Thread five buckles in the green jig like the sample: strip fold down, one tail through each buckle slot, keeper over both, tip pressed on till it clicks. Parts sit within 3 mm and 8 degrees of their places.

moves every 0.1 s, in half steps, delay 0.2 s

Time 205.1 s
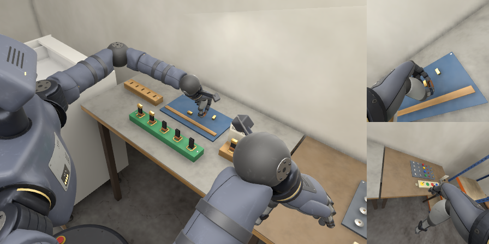C541 R552615322500600500598500522096t515488623i521606624m504606625r487607622l472604602e481607265 L529683481500600500443500418008t515470624i516437625m506456569r491460561l480461555e442628498

L481466444500560500500m500500497r500499497l500499498
L480484440500566500500
L482492436499568502500e474498513
L482492436499566502500m500499498r500499499l500499499e480496509
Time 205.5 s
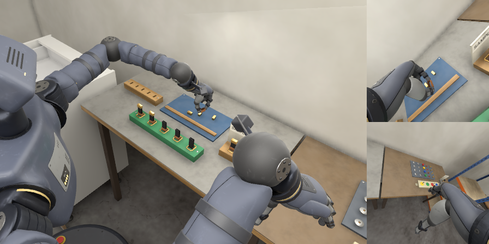C541 R552615322500600500598500522096t515488623i521606624m504606625r487607622l472604602e481607265 L525672471501600500417501444008t515470624i516436625m506456565r490459558l479460553e436624501

L481490438500566500500e478502511
L479492437500566500500e482504509
L479492437498566499500r500498499l500499499e493500502
L481492438498566499500
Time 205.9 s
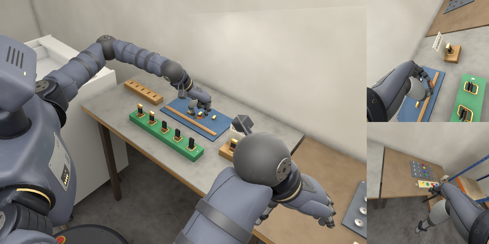C541 R552615322500600500598500522096t515488623i521606624m504606625r487607622l472604602e481607265 L521670458500600501400500490008t515470624i516436625m506455563r490459557l478459551e432624503

L481492438500566500500
L482496439499566502500
L484500446499558502500
L487506456500548500500
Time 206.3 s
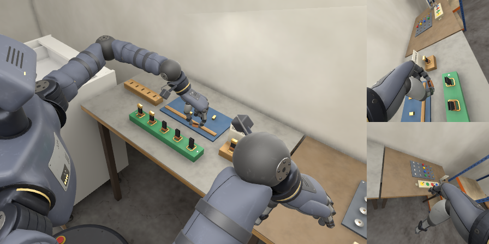C541 R552615322500600500598500522096t515488623i521606624m504606625r487607622l472604602e481607265 L517669444500600500408500538008t515470624i516436625m506455563r490457556l478458551e431625503

L491514470500532500500
L494518485500518500500
L497512495
hold
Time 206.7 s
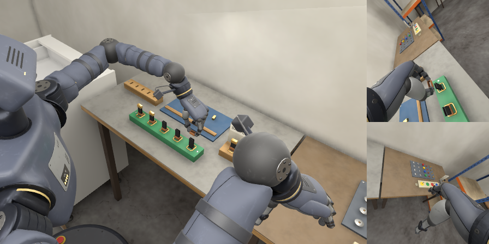C541 R552615322500600500598500522096t515488623i521606624m504606625r487607622l472604602e481607265 L515671436500600500423500564008t515470624i516436625m506455563r490457556l478458551e435627502

L500500500
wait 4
L499508502
L499518502500502500500
L499520502
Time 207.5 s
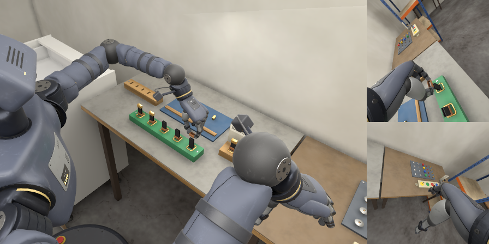C541 R552615322500600500598500522096t515488623i521606624m504606625r487607622l472604602e481607265 L514672436500600500424500565008t515470624i516436625m506455563r490457556l478458551e435628502

L500514500
L500510500
L498512499
L500516500e500502500
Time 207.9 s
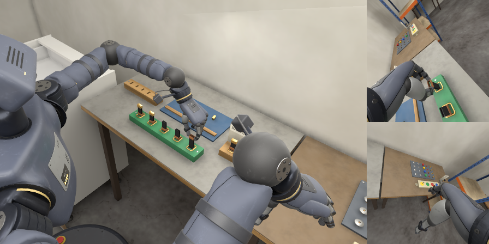C541 R552615322500600500598500522096t515488623i521606624m504606625r487607622l472604602e481607265 L514675436500600500425500566008t515470624i516436625m506455563r490457556l478458551e435629502

L500520500
L500526500
L498530499
L500528500
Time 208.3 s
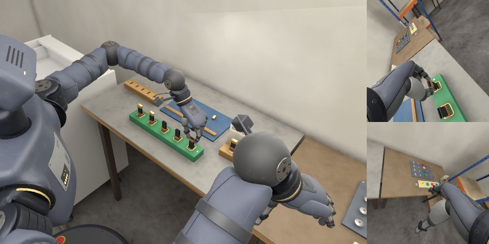C541 R552615322500600500598500522096t515488623i521606624m504606625r487607622l472604602e481606265 L514678436500600500425500566008t515470624i516436625m506455563r490457556l478458551e435630502

L500524500
L499520502
L500514500
hold
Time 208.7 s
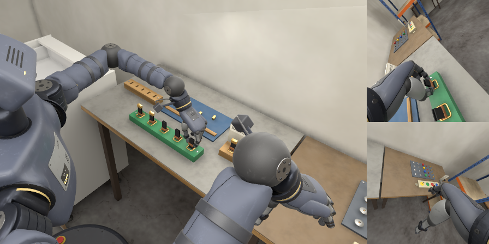C541 R552615322500600500598500522096t515488623i521606624m504606625r487607622l472604602e481606265 L514684436500600500425500566008t515470624i516436625m506455563r490457556l478458551e435632502

hold
hold
Lt501495499i500505499
Lt500501500i500501500
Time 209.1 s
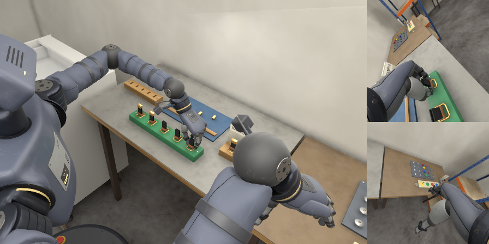C541 R552615322500600500598500522096t515488623i521606624m504606625r487607622l472604602e481606265 L514686436500600500425500566008t515470624i516436625m506455563r490457556l478458551e435633502

Lt500502500i500498500
Lt500503500i501497500
hold
hold
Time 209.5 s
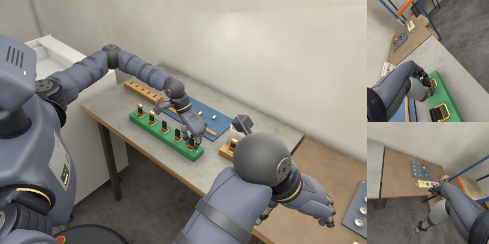C541 R552615322500600500598500522096t515488623i521606624m504606625r487607622l472604602e481606265 L514686436500600500425500566012t515472624i516435625m506455563r490457556l478458551e435633502

Lt500501500i499499500m500501504r500502504l500501503
Lt500502500i499499500m500501507
L499492502i499499500m500502507r500502507l501502506
L499474502m500500505l501501503
L500454500m500500505l500500502e498476499
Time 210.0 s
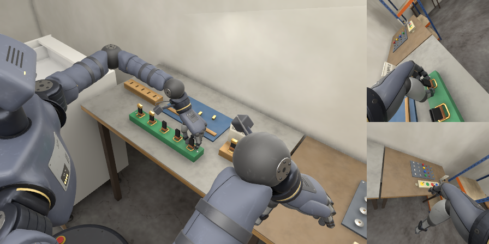C541 R552615322500600500598500522096t515488623i521606624m504606625r487607622l472604602e481606265 L514686436500600500425500566014t515474624i516432625m506456567r490459559l478459553e435633502

L499434502m500500502r500500502l500500502
L501436521m500500502r500500502
L501456555500498500500m500499501
L501478591499494502500r500500502l500500502
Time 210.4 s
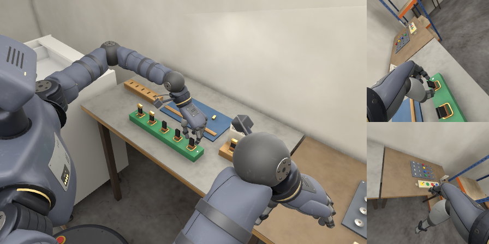C541 R552615322500600500598500522096t515488623i521606624m504606625r487607622l472604602e481607265 L514677436500600500425500566015t515475624i515432625m506457573r490459564l478460556e434629502

L499492615499494502500
L499498628500494500500e449502518
L499500631500494500500
L501504629500492500500
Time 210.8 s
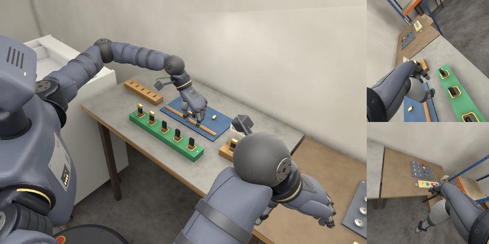C541 R552615322500600500598500522096t515488623i521606624m504606625r487607622l472604602e481607265 L514671453500600500423500564015t515475624i515432625m506456574r490459566l478461559e427629505

L500514627500492500500
L500532611
L500554580502496501500
L499560546
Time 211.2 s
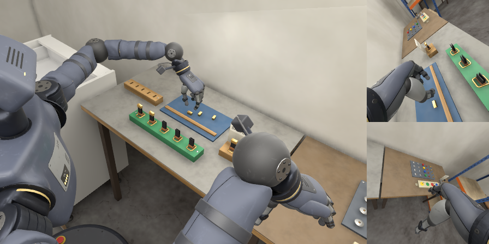C541 R552615322500600500598500522096t515488623i521606624m504606625r487607622l472604602e481607265 L514672480500600499420501560015t515475624i515432625m506456574r490459566l478460559e419630508

L500548518e497508500
L501526506501500498500e497500500
L500510500
hold
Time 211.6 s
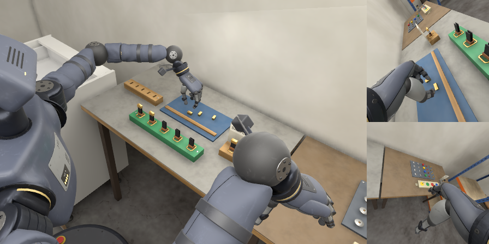C541 R552615322500600500598500522096t515488623i521606624m504606625r487607622l472604602e481607265 L514683492499600500419500558015t515475624i515432625m506456574r490459566l478460559e418634508

hold
hold
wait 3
L498508499
L498518499
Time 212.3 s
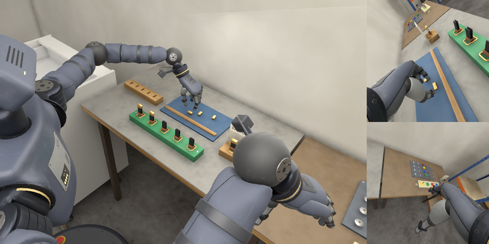C541 R552615322500600500598500522096t515488623i521606624m504606625r487607622l472604602e481607265 L514684492500600500419500558015t515475624i515432625m506456574r490459566l478460559e418634508

L500532500500502500500
L501536498
L501532498
L500520500
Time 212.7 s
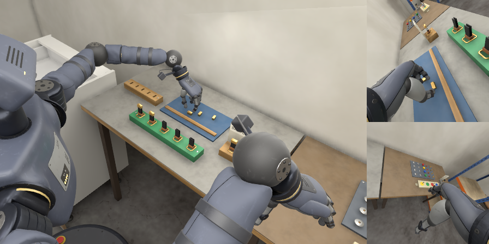C541 R552615322500600500598500522096t515488623i521606624m504606625r487607622l472604602e481606265 L514688492500600500419500559015t515475624i515432625m506456574r490459566l478460559e418635508

hold
hold
hold
Lt500496500i500505500
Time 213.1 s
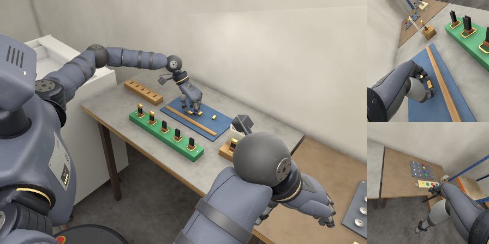C541 R552615322500600500598500522096t515488623i521606624m504606625r487607622l472604602e481606265 L514693492500600500419500559015t515475624i515432625m506456574r490459566l478460559e418636508

hold
Li500505500
Lt500497500i500505500
Lt500501500i500502499
Lt500494499i501508498m500500499r500500499l501500499
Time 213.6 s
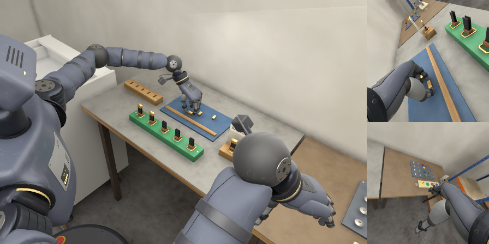C541 R552615322500600500598500522096t515488623i521606624m504606625r487607622l472604602e481606265 L514693492500600500419500559010t515472624i515436626m506456574r490459566l478460559e418636508

Lt501487496i502513495m500500497r500500497l501500497
Lt501482495i502515495
L500492500m500500497r500500497
L500474500i502515495m500500497r500500497l500500498
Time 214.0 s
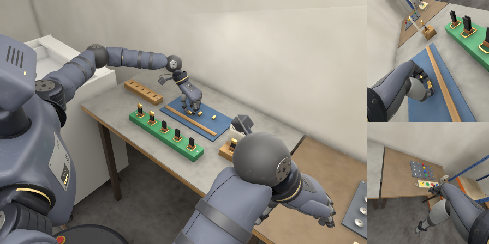C541 R552615322500600500598500522096t515488623i521606624m504606625r487607622l472604602e481606265 L514693492500600500419500559008t515471624i515438625m506456572r490459564l479460558e418636508

L495444493t502483495m500500497l500500498
L487416481500502500500m500500497r499500497l500499498
L467408458500504500500m500500497r499500497l501499498
L445426432500504500500
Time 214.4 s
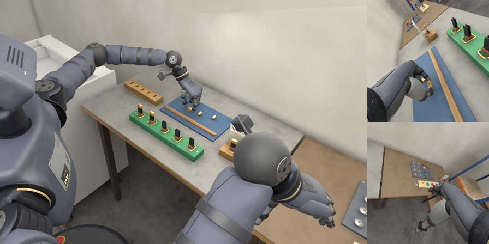C541 R552615322500600500598500522096t515488623i521606624m504606625r487607622l472604602e481606265 L514685491500600500419500559008t515470624i515438625m507456569r491460561l479460555e418635508

L428450411500506500500m500500497r500499497l500499498
L421470400499506502500e447488506
L424482403499506502500e453490503
L431494413499506502500m500499498r500499499l500499499
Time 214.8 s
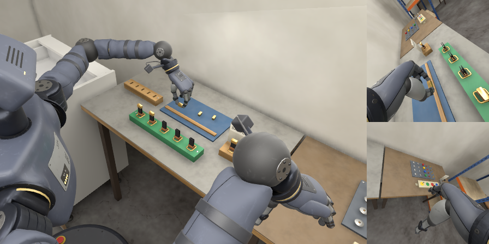C541 R552615322500600500598500522096t515488623i521606624m504606625r487607622l472604602e481606265 L502671476500600500422500562008t515470624i515438625m507456565r490459558l479459553e409631510

L448504434499506502500
L469514459
L487516481r500499499
hold
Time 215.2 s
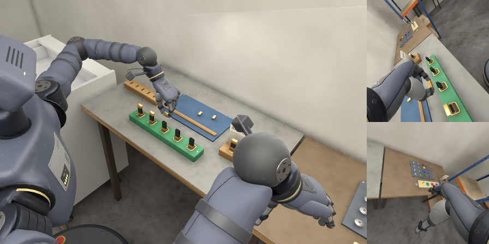C541 R552615322500600500598500522096t515488623i521606624m504606625r487607622l472604602e481607265 L489670460500600500424500565008t515470624i515438625m507455563r490458557l478458551e401630510

hold
hold
hold
hold
hold
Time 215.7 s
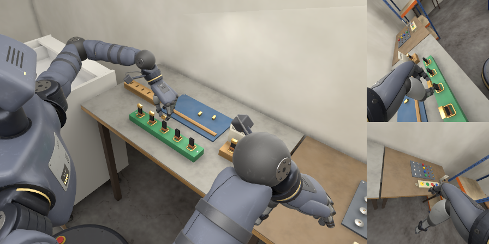C541 R552615322500600500598500522096t515488623i521606624m504606625r487607622l472604602e481607265 L488671458500600500424500565009t515470624i515438625m507455563r490457556l478458551e400630510

hold
L500510500
L500520500501502498500
L500520500
L500514500
L500508500
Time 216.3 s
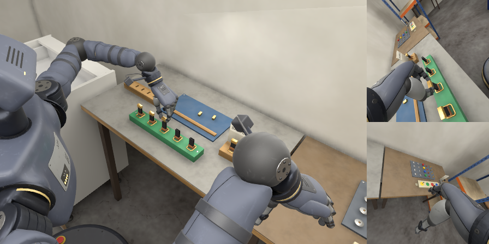C541 R552615322500600500598500522096t515488623i521606624m504606625r487607622l472604602e481607265 L488674458500600500425500566009t515470624i515438625m507455563r490457556l478458551e400631510

L500506500
L500506500
L499508502
hold
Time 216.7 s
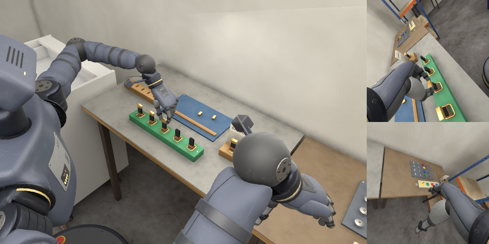C541 R552615322500600500598500522096t515488623i521606624m504606625r487607622l472604602e481607265 L488676458500600500425500566008t515470624i515438625m507455563r490457556l478458551e400631510

hold
L500504500
hold
Lt502487497i502511497
Lt501496499i501504499
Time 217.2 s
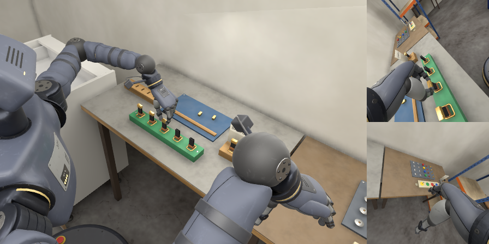C541 R552615322500600500598500522096t515488623i521606624m504606625r487607622l472604602e481607265 L488676458501600500425500566008t515470624i515438625m507455563r490457556l478458551e400631510

Lt500501500i500499500
Lt500502500i500498500
Lt500503500i500497500
Lt500503500
Li500498500
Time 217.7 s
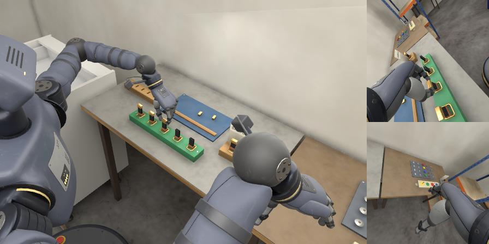C541 R552615322500600500598500522096t515488623i521606624m504606625r487607622l472604602e481607265 L488677458500600500425500566012t515472624i515436625m507455563r490457556l478458551e400631510

Li500498500m500501505r500500503l500502503
L500498500i500498500m500501506r500501504l500501503
L500486500500498500500m500500506r500502507l500501504
L503472503500494500500m499501506r500501504l501503504
